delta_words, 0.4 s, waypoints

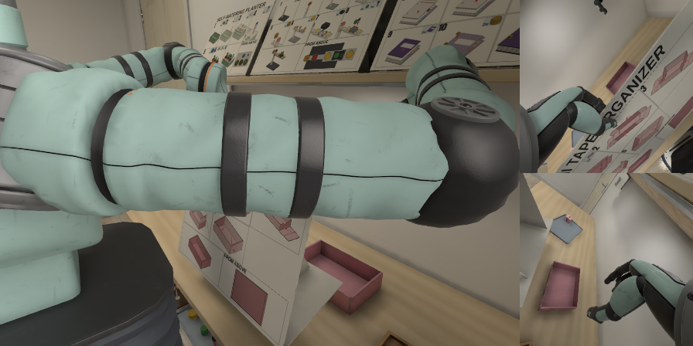R 251 181 536, 0 100 0, -6 0 100, 32, tips 13 9 104, 13 70 105, 5 36 62. L -52 201 580, -21 97 -13, -80 -24 -55, 0, tips 14 -35 104, 18 -44 105, 5 -43 105. Base. Camera 1314, -1 32 95, 100 2 0

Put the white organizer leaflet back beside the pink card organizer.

R right 0 open 1t500500500i500501500m500500500 L right 25 down 27 near 42 cw 6 open 1t503467479i498524485m499513492 B500500500
